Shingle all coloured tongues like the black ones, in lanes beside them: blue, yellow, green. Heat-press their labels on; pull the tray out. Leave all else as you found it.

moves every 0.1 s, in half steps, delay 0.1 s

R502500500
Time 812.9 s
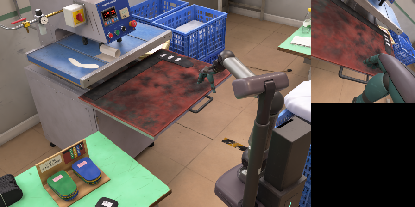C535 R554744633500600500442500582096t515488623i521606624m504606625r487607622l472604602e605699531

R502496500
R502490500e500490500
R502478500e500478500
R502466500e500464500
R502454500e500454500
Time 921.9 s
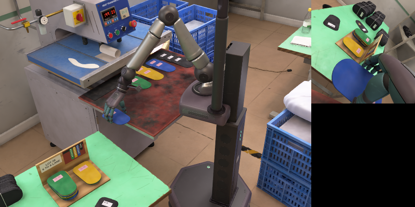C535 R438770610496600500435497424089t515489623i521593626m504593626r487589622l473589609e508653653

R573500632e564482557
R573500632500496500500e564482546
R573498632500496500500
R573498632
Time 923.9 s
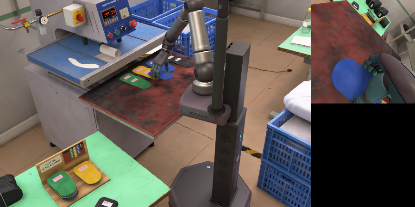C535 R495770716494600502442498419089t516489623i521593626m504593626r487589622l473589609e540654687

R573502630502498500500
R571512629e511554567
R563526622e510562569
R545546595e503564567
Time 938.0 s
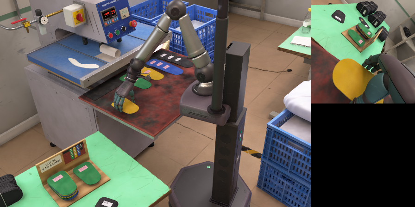C535 R447770634495600500438497422089t515491624i521595625m504595625r487593622l472589609e518650662

R569500631502496500500
R569500631
R569500631502498502500
R569500631502496502500
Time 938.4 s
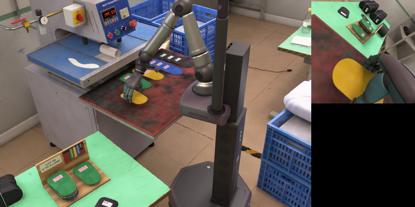C535 R458770655495600501439497420089t515491624i521595625m504595625r487593622l472589609e526648667

R569498631
R569498631502496500500e516506531
R569500631e513510534
R569500631502496500500
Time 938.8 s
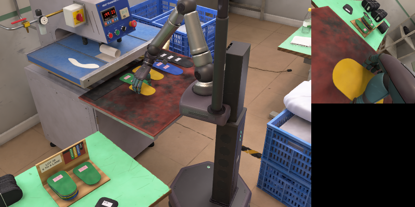C535 R469770676494600502441497419089t515491624i521595625m504595625r487593622l472589609e531649672

R569500631
R569500631
R569498631502498500500
R567506629
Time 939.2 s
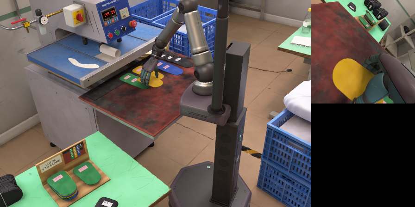C535 R480770697493600502442498418089t515491624i521595625m504595625r487593622l472589609e533651679

R562518628
R551538610
R533556581
R516558548
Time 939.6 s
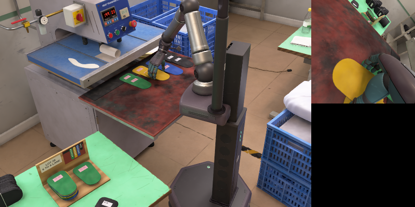C535 R490773718493600502443498418089t515491624i521595625m504595625r487593622l472589609e535657689

R504548522e484532534
R502530508
R500514500
hold
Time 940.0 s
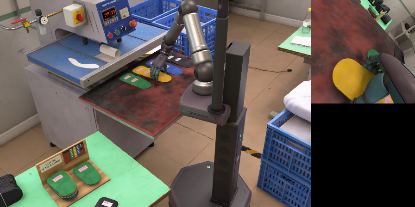C535 R492781724494600502443498418089t515491624i521595625m504595625r487593622l472589609e533663697

hold
hold
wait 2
R499498496
hold
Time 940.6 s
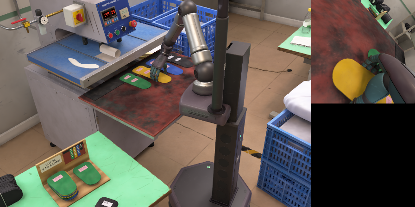C535 R492782724494600503443499418089t515491624i521595625m504595625r487593622l472589609e533663697

hold
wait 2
Rt500502501i500498500m500499500
Rt501500500i500499500m500499500
Rt500498500i500502500m500502500r500502500l500502500
